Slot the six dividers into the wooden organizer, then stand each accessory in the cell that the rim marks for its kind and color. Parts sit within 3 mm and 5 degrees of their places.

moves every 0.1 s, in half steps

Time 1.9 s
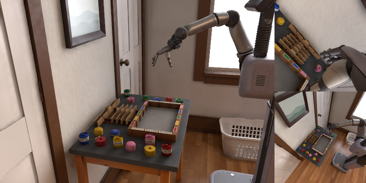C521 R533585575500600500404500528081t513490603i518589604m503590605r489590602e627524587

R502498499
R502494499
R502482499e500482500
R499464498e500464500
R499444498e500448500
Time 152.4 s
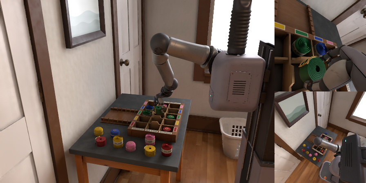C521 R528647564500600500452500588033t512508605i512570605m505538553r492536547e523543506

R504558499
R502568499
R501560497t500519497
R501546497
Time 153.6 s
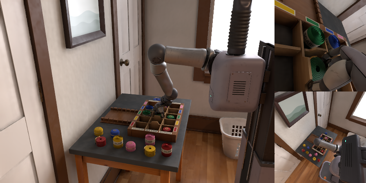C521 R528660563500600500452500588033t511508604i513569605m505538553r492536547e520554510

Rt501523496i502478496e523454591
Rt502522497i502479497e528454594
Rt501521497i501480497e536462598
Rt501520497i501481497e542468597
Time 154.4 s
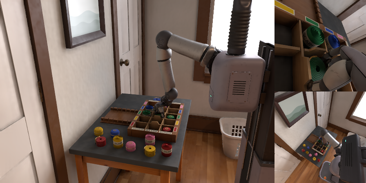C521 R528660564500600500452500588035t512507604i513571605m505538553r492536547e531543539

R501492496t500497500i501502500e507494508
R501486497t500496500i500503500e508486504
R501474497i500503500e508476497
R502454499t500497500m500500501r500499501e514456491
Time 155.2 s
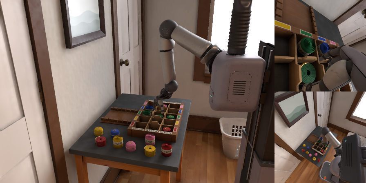C521 R526647559500600500451500587041t512503604i513575605m505537557r492534551e535531534

R435482387502482499500m500500505r500499504
R429492376500476500500m500500504r500500503
R432498371500472500500t500501500r500500502
R445500367500470500500r500500502
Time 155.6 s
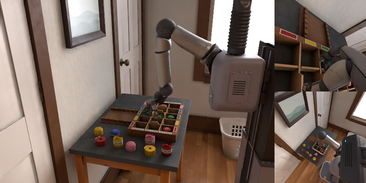C521 R515646539500600501440500580040t513503604i512575605m505537562r492534554e530528517

R461500359500470500500e491500408
R480500357498470501500e498500420
R496500355498472501500e499500443
R508500370498474501500e499504462
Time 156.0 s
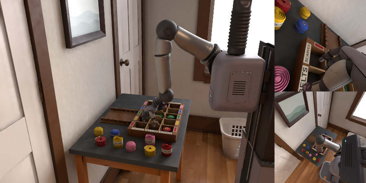C521 R511646516500600500428500569039t513504604i512575605m505537562r492534556e529528503

R511500397500480500500e497506486
R510500431500486500500e497506499
R506500462
hold
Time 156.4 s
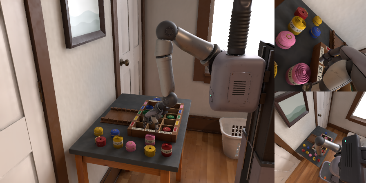C521 R512646505500600500423500563039t513504604i512575605m505537562r492534556e529529501

hold
hold
hold
R499512496t500498500i500502500
R496528495
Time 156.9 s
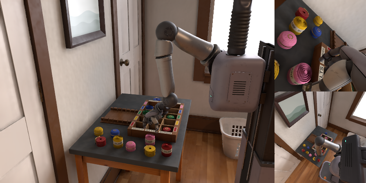C521 R512647504500600500422500563040t513503604i512576605m505537562r492534556e528530501

R495546493
R496556495
R499552496
R501542497
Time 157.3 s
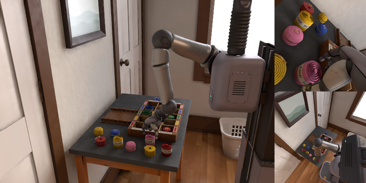C521 R511655504500600500422500563042t513502604i512576605m505537562r492534556e525538500

R501526497
hold
hold
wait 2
Rt500508500i500492500
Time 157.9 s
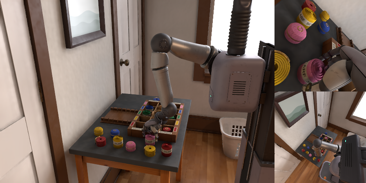C521 R512658504500600500423500563042t513502604i512576605m505537562r492534556e523542500

R500498500t500503500i500497500
Rt500508500i500492500m500500499r500500499
Rt500503500m500500501r500500499
Rt500503500r499500500
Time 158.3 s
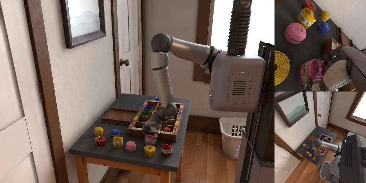C521 R512658504500600500422500563031t513509604i512569605m505537562r492534555e523542500

Rt500503500i500497500m500500501r500500501
Rt500499500i500499500
Rt501505500i501494500m500500499r501500500
Rt501512499i501487498m500500497r500500497
Rt501518498i502483497
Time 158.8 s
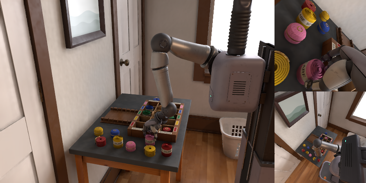C521 R512658504500600500422500563029t513510605i513566605m505537561r492534554e523542500

R502488499m500500497
R502466499t501519497i502483497m500500497r500500498
R501436502r500500498
R499406504t501518497m500500497r500500498
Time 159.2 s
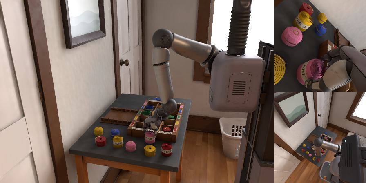C521 R511652504500600500423500563028t513511605i513566605m505537558r492534552e525537500

R492400526500502500500t501516497i501484497r500500498
R479416562499506498500t501514498i501486498m500500497r500500498
R467446598499508498500t501513498i501487498r500501498
R458472623498510501500t500512498i501488498m500500498r500501498
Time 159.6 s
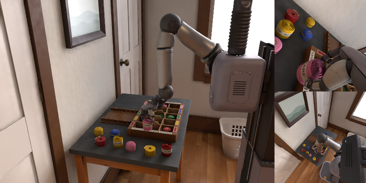C521 R508639514500600500424500565028t513511604i513566605m505537554r492534549e533523506

R456488634500510500500t500511499i501489499m500501498r500501498
R455496639500512500500
R455498639502512499500r500501499
R455498639502512499500r500501499
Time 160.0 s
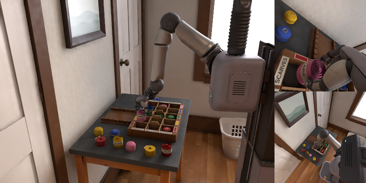C521 R500638537500600499429501570029t513510604i513566606m505538553r491535547e535522519

R458498640503512501500i501489498
R462498640501512502500
R475498642501514502500t501510499i501490498
R494496642500516500500t501512499i501489499
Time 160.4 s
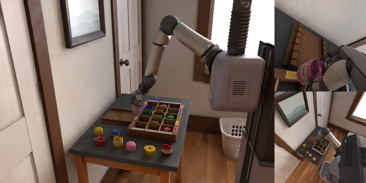C521 R494639560500600499434500575029t513510604i513566605m505538553r491536547e536526529

R521496639502518499500t501513498i501488498
R547498634502520499500t501515498i501487498
R567498625503522501500i501486498
R583498617501522502500t500513499
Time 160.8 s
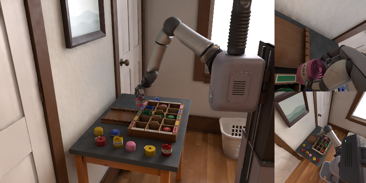C521 R501638582500600500443500582029t513511604i513566605m505538553r491536547e541528540

R593502609500520500500i501487498
R596506604500518500500
R587514592500514500500t501512499i501489499
R569518571t501511499
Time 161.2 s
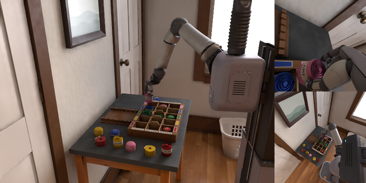C521 R516640599500600499451501587029t513511605i513566605m505538553r491536547e551530553

R548518547i501490499
R525510523
R510502509502500499500t500510499
Rt500509499i501491499
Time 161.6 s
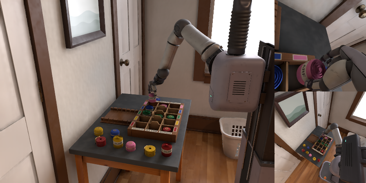C521 R520642604500600499452500588029t513511605i513566606m505538553r491536547e556532558

hold
Rt500510499i501490499
R501502497t500512498i501488498
R499518498
R500538500
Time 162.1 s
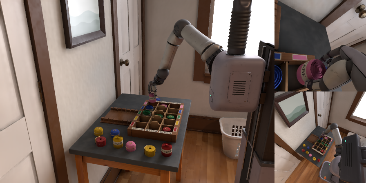C521 R521643604500600500452500588029t513510604i513566605m505538553r491536547e556533558

R500556500t501512499
R500566500
R499560498e502554525
R501544497
